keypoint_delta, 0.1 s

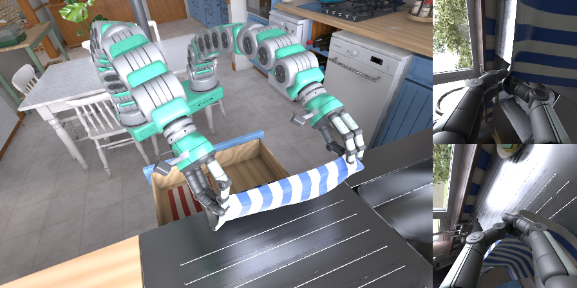R -35 376 262, 43 69 -58, -68 67 30, 0, tips 0 5 142, 12 3 145, -12 9 144. L 243 385 369, 35 51 -79, -21 86 47, 0, tips 0 6 146, 12 -1 147, -12 -1 146. Camera 1495, -8 65 76, 99 13 0

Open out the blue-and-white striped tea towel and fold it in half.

R503521485501498500501499500t500519487i500483491m500489495 L503522489503492495503491497t500473483i500521488m500520488
